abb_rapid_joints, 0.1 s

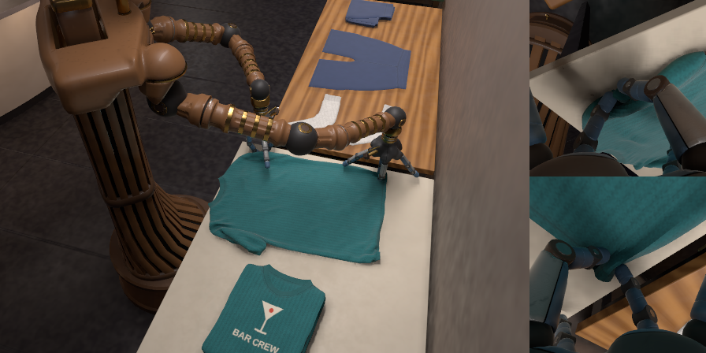R joints 38 76 -89 49 78 -82 -44, 859 -437 819, 0 0 -100, 57 82 0, 16, tips 0 -28 178, 146 0 157, 0 7 179, -142 0 161. L joints 19 70 -101 115 68 -76 -97, 461 -136 819, -5 -22 -98, 97 -25 1, 9, tips 0 13 179, 146 0 158, -1 -16 179, -146 0 157. Torso joints 301. Base. Camera -85 -1454 2131, 27 64 -72, 92 -39 0
T_ROB_R: MoveAbsJ [38.3,76.0,-88.5,49.2,78.2,-81.8,-43.9], vmax, fine, tool0;
T_ROB_R: g_MoveTo 15.6;
T_ROB_R: Set_thumb [0.0,-28.4,177.7];
T_ROB_R: Set_index [145.8,0.0,157.1];
T_ROB_R: Set_middle [-0.2,6.9,179.4];
T_ROB_R: Set_ring [-141.9,0.0,161.3];
T_ROB_L: MoveAbsJ [19.3,70.0,-100.8,115.1,68.1,-76.4,-96.8], vmax, fine, tool0;
T_ROB_L: g_MoveTo 9.2;
T_ROB_L: Set_thumb [0.0,12.5,178.9];
T_ROB_L: Set_index [145.9,0.0,157.6];
T_ROB_L: Set_middle [-0.9,-16.2,178.8];
T_ROB_L: Set_ring [-146.3,0.0,157.3];
Set_torso [300.9];
Set_base [0.0,0.0,0.0];

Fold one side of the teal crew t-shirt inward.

T_ROB_R: MoveAbsJ [38.2,75.8,-88.6,48.9,78.2,-81.7,-44.1], vmax, fine, tool0;
T_ROB_R: g_MoveTo 9.7;
T_ROB_R: Set_thumb [0.0,-27.4,177.7];
T_ROB_R: Set_index [145.9,0.0,157.0];
T_ROB_R: Set_middle [-0.2,-1.1,178.5];
T_ROB_R: Set_ring [-145.8,0.0,157.4];
T_ROB_L: MoveAbsJ [19.2,69.8,-101.1,114.7,68.2,-76.2,-97.0], vmax, fine, tool0;
T_ROB_L: g_MoveTo 1.2;
T_ROB_L: Set_thumb [0.0,7.5,178.9];
T_ROB_L: Set_index [146.2,0.0,157.3];
T_ROB_L: Set_middle [0.1,-11.2,178.8];
T_ROB_L: Set_ring [-145.3,0.0,157.8];
Set_base [-0.1,0.0,0.0];
